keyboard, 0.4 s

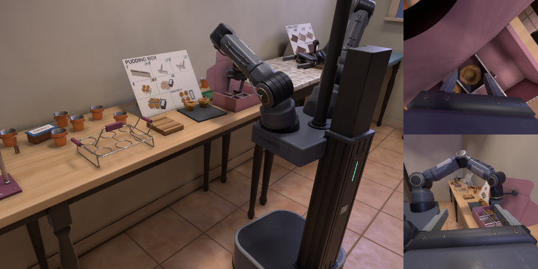R 481 352 1614, -91 7 -41, -42 -11 90, 110. L 196 523 1677, -10 98 19, 99 10 1, 61. Base. Camera 598, 1 44 90, 100 -3 0

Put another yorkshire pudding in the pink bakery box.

L> a8 r40 s35 i1 e1 z15
